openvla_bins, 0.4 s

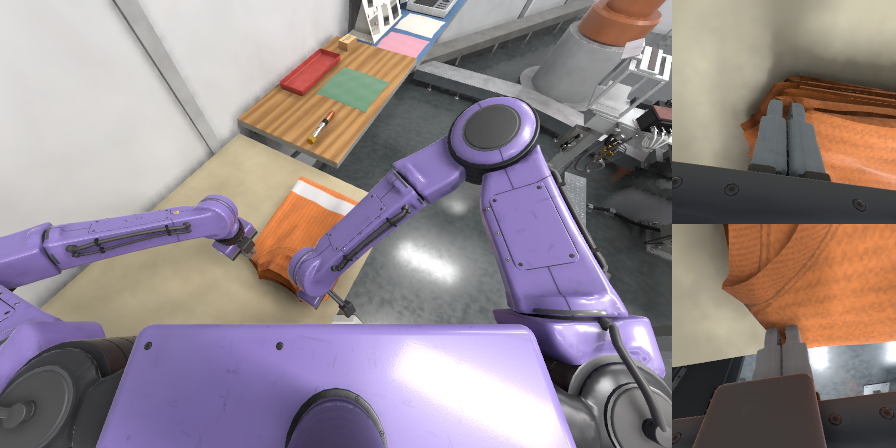R -41 185 603, 0 46 89, 51 -76 40, 5. L -254 82 654, 0 47 88, 51 -76 40, 6. Base. Head 0 62. Camera 1499, 0 -47 -88

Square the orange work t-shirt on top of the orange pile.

127 130 127 128 128 128 20 126 130 128 128 128 128 22 128 128 128 128 128
